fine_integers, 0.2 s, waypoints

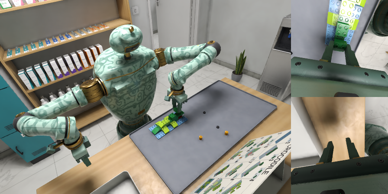R 359 -423 937, 0 0 -100, -100 7 0, 35. L 383 108 892, -1 0 -100, -100 7 1, 30. Base. Camera 855 -390 1542, -66 42 -62, 61 78 -13
35855,-42345,93741,21380,-22978,20,3456,38324,10812,89219,21297,-22949,-51,3043,0,0,0

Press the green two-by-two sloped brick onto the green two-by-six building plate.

35866,-42348,93737,21380,-22974,22,3456,38300,10804,88031,21337,-22914,-49,18,1,0,1
